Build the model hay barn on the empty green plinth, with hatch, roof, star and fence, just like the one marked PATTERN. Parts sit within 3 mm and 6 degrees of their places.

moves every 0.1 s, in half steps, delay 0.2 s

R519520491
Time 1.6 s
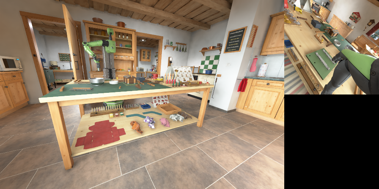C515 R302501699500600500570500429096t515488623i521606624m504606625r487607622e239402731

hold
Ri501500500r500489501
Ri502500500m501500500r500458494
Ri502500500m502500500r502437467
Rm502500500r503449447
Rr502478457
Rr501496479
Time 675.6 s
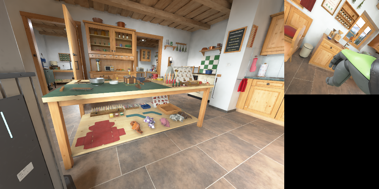C515 R230506330470595497405470490033t515523624i523571625m506571625r490540566e299531341

B439496548
B443497544
B447497540
B450498536
B455498533
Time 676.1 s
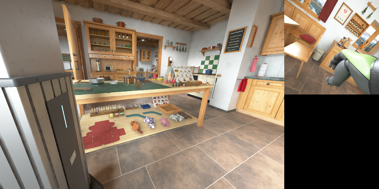C515 R260505310472595491409470472033t515523624i523571625m506571625r490540566e326531334

B459498529
B464499526
R498500499 B468499520
R499500502 B473499518
B479499514
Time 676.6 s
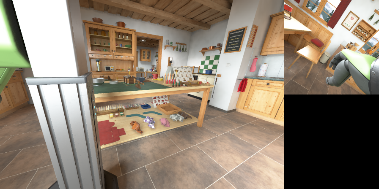C515 R283505301473595487413470460033t515523624i523571625m506571625r490540566e345531333

B484499509
B489500506
B494500504
hold
hold
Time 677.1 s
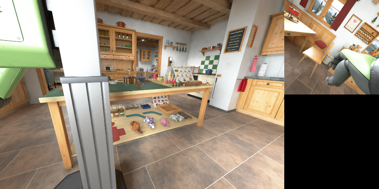C515 R294505299474595486415470456033t515523624i523571625m506571625r490540566e355531335

hold
hold
hold
hold
hold
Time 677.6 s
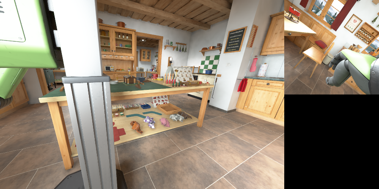C515 R294505299474595486415470456033t515523624i523571625m506571625r490540566e355531334

hold
hold
B499500500
B495500500
B489500500
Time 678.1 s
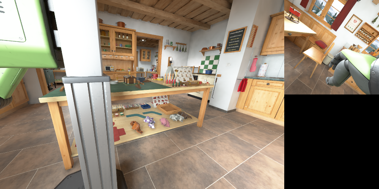C515 R295506299474595486416470455033t515523624i523571625m506571625r490540566e355531334

B483500500
B478500500
B472500499
B466500499
B461500500
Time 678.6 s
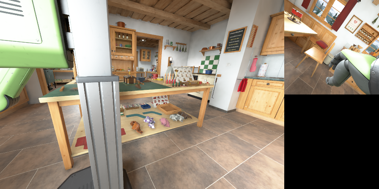C515 R302506301474596486416470455033t515523624i523571625m506571625r490540566e360531336

B456500501
B452500502
B447500502
B443500503
B439500503
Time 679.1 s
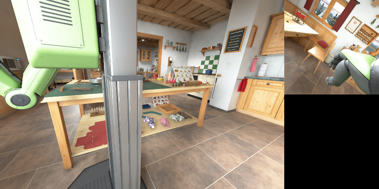C515 R324506311474596485416470454033t515523624i523571625m506571625r490540566e384531348

B436500504
B432500505
B430500506
B428500506
B426500506
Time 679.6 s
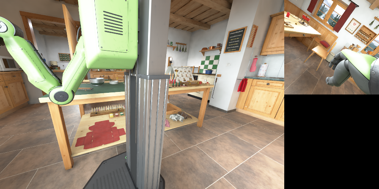C515 R351506324474596485417470452033t515523624i523571625m506571625r490540566e407531361

B424500507
B423500507
B423500507
B423500507
B423500507
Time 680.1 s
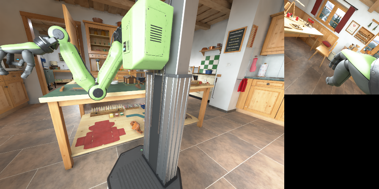C515 R386505342475595484418470451033t515523624i523571625m506571625r490540566e440531379

B424500507
B425500507
B427500507
B429500507
B432500507
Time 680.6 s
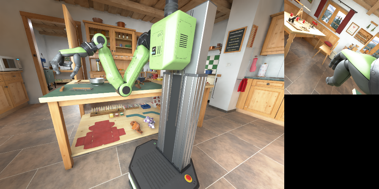C515 R420505360475595484419470449033t515523624i523571625m506571625r490540566e474531398

B436500506
B439500506
B442500506
B446500505
B450500504
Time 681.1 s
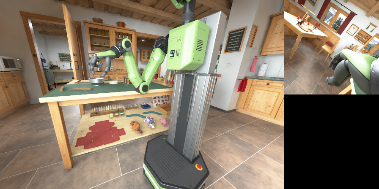C515 R450505376475595483420470447033t515523624i523571625m506571625r490540566e503531415

B455500504
B460500504
B466500503
B471500503
B477500502
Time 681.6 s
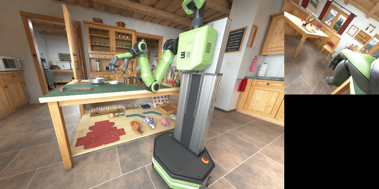C515 R471505387475595483421470446033t515523624i523571625m506571625r490540566e525531429

B482500502
B488500501
B494500500
hold
hold
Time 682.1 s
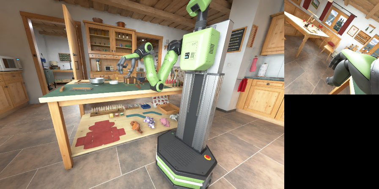C515 R479505392476595483422470446033t515523624i523571625m506571625r490540566e534531435

hold
B500500494
B500500485
B500500473
R499500502 B500500462
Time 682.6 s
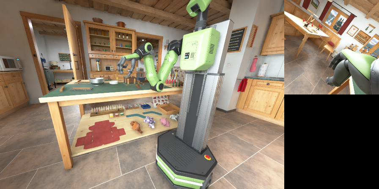C515 R478505394475595483421470447033t515523624i523571625m506571625r490540566e534531436

B500500452
B500500443
B500500436
R501500503 B500500430
B500500425
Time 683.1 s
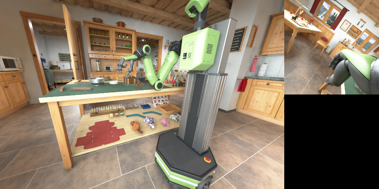C515 R473505415473595487413470460033t515523624i523571625m506571625r490540566e535531446

B500500420
R500500500500500500500 B500500417
B500500417
B500500417
B500500419
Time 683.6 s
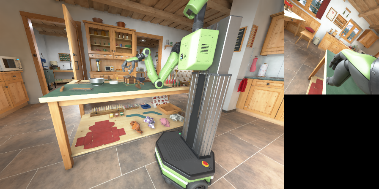C515 R474506458471595496405470489033t515523624i523571625m506571625r490540566e543531470

B500500422
B500500427
B500500434
B500500441
B500500449
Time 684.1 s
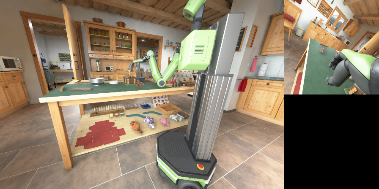C515 R485506494471595505406470515033t515523624i523571625m506571625r490540566e555531486

B500500459
B500500470
R498500499 B500500480
B500500490
R499500497
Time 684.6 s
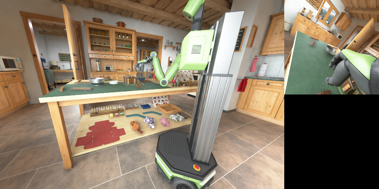C515 R494506510471595508409470527033t515523624i523571625m506571625r490540566e562531493

hold
R498500499500500500500
hold
R500498500
hold
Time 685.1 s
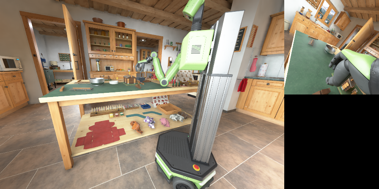C515 R495506511471595508409470528033t515523624i523571625m506571625r490540566e562531493

hold
R500500500
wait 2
R498492505501502503500
R494482513503502508500
R488462523508504517500
R483446534512506523500
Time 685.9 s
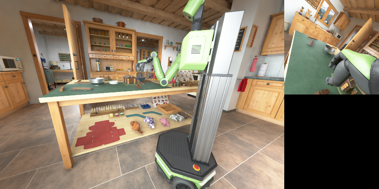C515 R494504511470595509409469529033t515523624i523571625m506571625r490540566e562531494

R479428541514508528500
R480416546515508531500
R482408545516508533500
R487404543517508536500
R494402539517508536500
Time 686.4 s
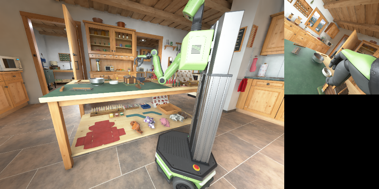C515 R488484522448582523423443529033t515523624i523571625m506571625r490540566e559526505

R497400536517506536500
R501398531517506536500
R507398529518504534500
R513396525519504535500
R517396521519504535500
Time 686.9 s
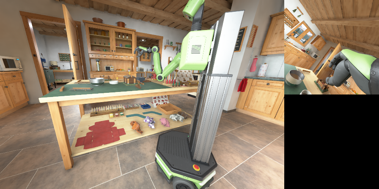C515 R487460531429560536444420523033t515523624i523571625m506571625r490540566e557520514

R523396517519502535500
R527396514519502535500
R531396509519500535500
R535398505520500533500
R541400501520500533500
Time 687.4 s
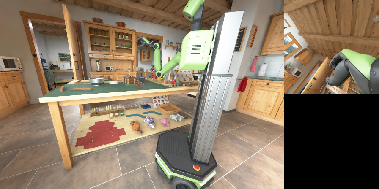C515 R492428536415526546475403507033t515523624i523571625m506571625r490540566e556509529

R546402496520498533500
R549406493523498532500
R552408492524498530500
R552414491525498531500
R553418489526496529500
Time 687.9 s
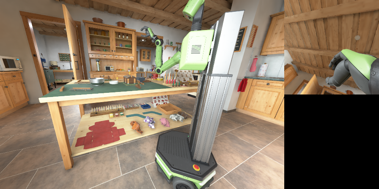C515 R502405535412495547501401490033t515523624i523571625m506571625r490540566e558501537

R551428488530496527500
R549436489531496523500
R538452493532494517500
R523468502533492508500
R504496515532492497500
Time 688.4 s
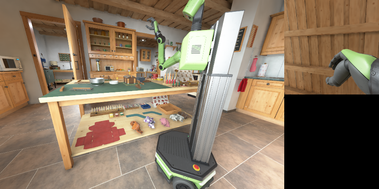C515 R517384532415462536525410463033t515523624i523571625m506571625r490540566e572488553

R485520528527492484500
R470544542520492474500
R462562551517492468500
R459574558510494463500
R460578561506496461500
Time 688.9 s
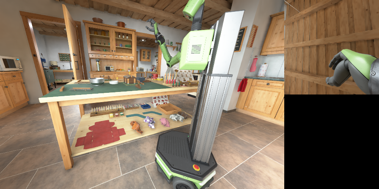C515 R512391540407469521515418445033t515523624i523571625m506571625r490540566e599478563

R465582559502498461500
R469584559500500461500
R474586558498500460500
R478588558498500460500
R483588558498502460500
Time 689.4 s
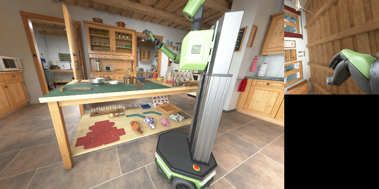C515 R503413555402502519488419443033t515523624i523571625m506571625r490540566e617466565

R486586555496502461500
R490584552494504460500
R495584550496504461500
R498582548496504459500
R501578547496502459500
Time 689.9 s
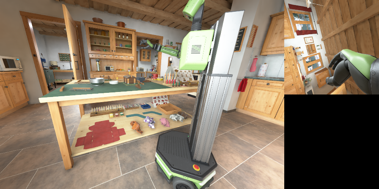C515 R500435569407533520462425446033t515523624i523571625m506571625r490540566e623455564

R504574541496504461500
R505572537496504461500
R506570536496504461500
R507562534496502461500
R507562527496502459500
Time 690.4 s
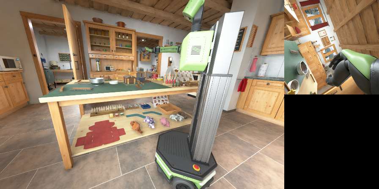C515 R501457580425563520437441450033t515523624i523571625m506571625r490540566e621440562

R505560522496502459500
R503558519498502460500
R503556517497502462500
R501554512497502462500
R499552508497502462500
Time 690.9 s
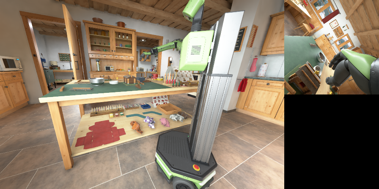C515 R504474586452586518419465452033t515523624i523571625m506571625r490540566e610426559

R497548503499502464500
R496540500499502469500
R496530498499502478500
R498518499499500487500
R501508498501500494500
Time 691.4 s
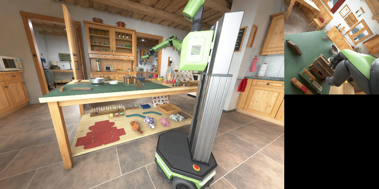C515 R505487587482597516412491454033t515523624i523571625m506571625r490540566e590419555

hold
hold
R498500499
R498506499e500506500
R500518500e500518500
R500530500e500532500
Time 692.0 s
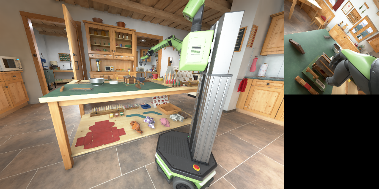C515 R505488587485597516411494454033t515523624i523571625m506571625r490540566e588419555

R500542500e500542500
R500550500e500546500
R500554500e501548503
R500550500e500546500
R500546500e500546500
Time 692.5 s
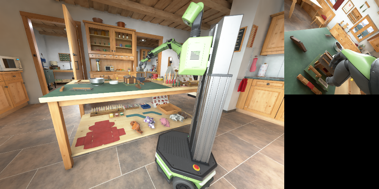C515 R505500587485597517411494454033t515523624i523571625m506571625r490540566e588430555

R498546499e500546500
R498546499e500546500
R498546499e500546500
R500548500e500546500
R500548500e500546500
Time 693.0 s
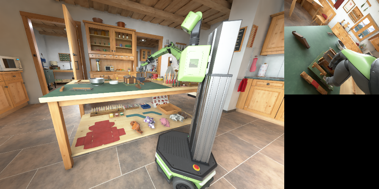C515 R505511587485597517411494454033t515523624i523571625m506571625r490540566e588440555

R500546500e500546500
R500546500e500546500
R500544500e500546500
R500540500e500544500
R498530499e501540498
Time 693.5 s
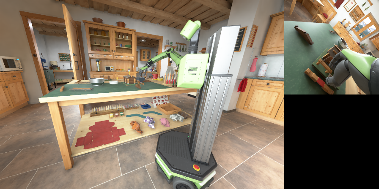C515 R505525587485597517411494454033t515523624i523571625m506571625r490540566e588455555

R498520499e501526498
hold
hold
hold
R501498498
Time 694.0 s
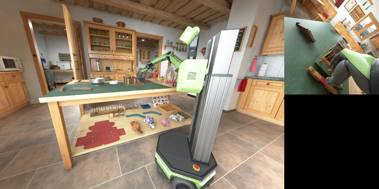C515 R505529587485597516411494454033t515523624i523571625m506571625r490540566e588461554

R500492500e500492500
R500490500e500490500
hold
hold
hold
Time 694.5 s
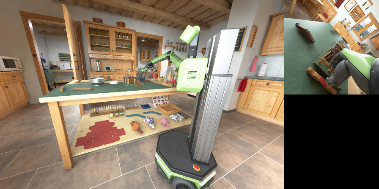C515 R505528587485597516411494454033t515523624i523571625m506571625r490540566e588459554

hold
hold
R500510500
R500522500502502501500
R501536498502504501500
R499542497504504500500
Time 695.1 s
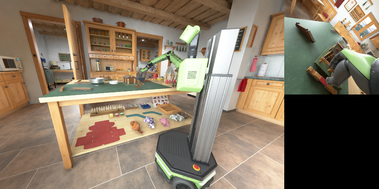C515 R505529587485597517411494454033t515523624i523571625m506571625r490540566e588459555

R501538498504504500500
R501528498
hold
hold
R500500500
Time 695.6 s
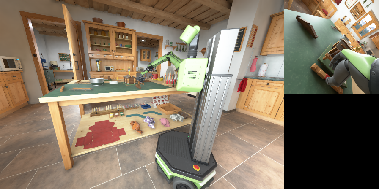C515 R505538587485597520410495457033t515523624i523571625m506571625r490540566e588462556

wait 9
R496508498503502499500
R495516498504504500500
R493524497505504498500
R495526498505504498500
R496524498505504498500
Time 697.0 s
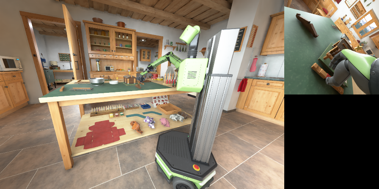C515 R504540587486597521409496458033t515523624i523571625m506571625r490540566e588462556

R498518499504502500500
R501510498
hold
R500500500
hold
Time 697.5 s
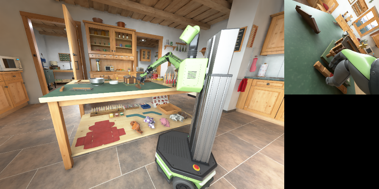C515 R504545587487596525408498460033t515523624i523571625m506571625r490540566e586463556

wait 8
R498508499501502498500
R497518497503502497500
R497522497503502497500
R497524497504502495500m500503501
R496520498t500505500i500496500m500497501
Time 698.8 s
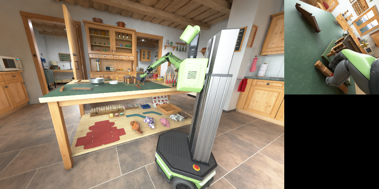C515 R504547587488596527408499461032t515523624i523571625m506568624r490540566e585463556

hold
R495518498t500505500m501495500
Rt500505500i500496500m500495500
R498500499t500504500m500495500
Rt500502500i500496500m500499500
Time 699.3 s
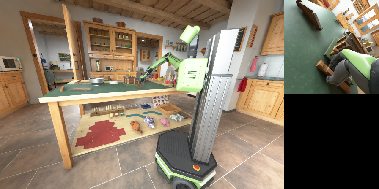C515 R504550587489595528408500462022t515528624i523567625m506563625r490540566e585464556

Rt500499500i500496501
Ri500496500m500501499
Ri500495500
Rt500503500i500498500m500499500
Rt501511497i500496499m500496499r500500499
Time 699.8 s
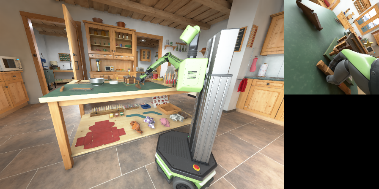C515 R503550587490595528408501461019t515528625i524561626m506562625r490540566e583464556

Rt502518495i499494498m500493498r500500497
Rt502521493i498491496m500492496
Rt502519494m499491496r500500497
Rt502519494i498490496r500500497
Rr500500497
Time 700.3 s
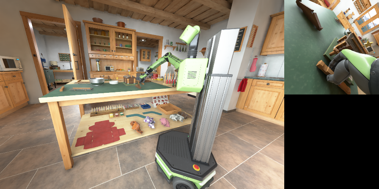C515 R503550587490595528408502462015t515531624i523560625m506561625r490540563e583464556

Ri499490497r500500497
hold
Rr500501497
R500494500
R500486500497500501500
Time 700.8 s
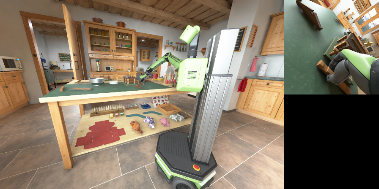C515 R504550587490595528408502462015t515531624i524560625m506561625r490540559e583464556

R500474500495500502500r500501499
R500464500492500503500
R499446502489500504500
R500426500486498502500r500501499
R500410491484496502500
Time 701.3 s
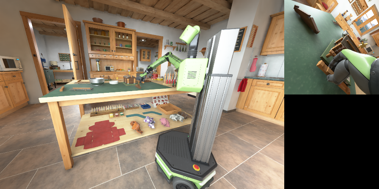C515 R503544587488596524408498461015t515531624i524560625m506561625r490542557e585463556

R502404477483494503500
R506404463481494503500
R511406457481492503500
R515410452482492501500
R518412449483490499500
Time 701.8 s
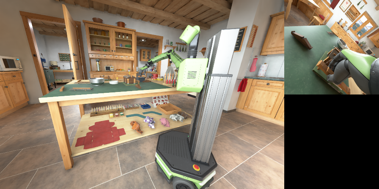C515 R504518580485599506410489458015t515531624i524560625m506561625r490543556e591455552

R526414448483490499500
R532414449485488500500
R536416450486488498500
R540418450486490496500
R544420450486490496500
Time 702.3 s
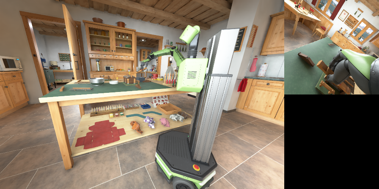C515 R511495566485599491414483451015t515531624i524560625m506561625r490543556e599447548

R550422452489488495500
R555426455489488495500
R560428455490488493500
R564432456490488493500
R566434455493488492500
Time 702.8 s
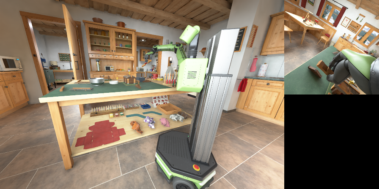C515 R524475553491598481418481445015t515531624i524560625m506561625r490543556e608441543

R564442461494490493500
R559452465495492491500
R546466475496494494500
R532478483498494495500
R519488491
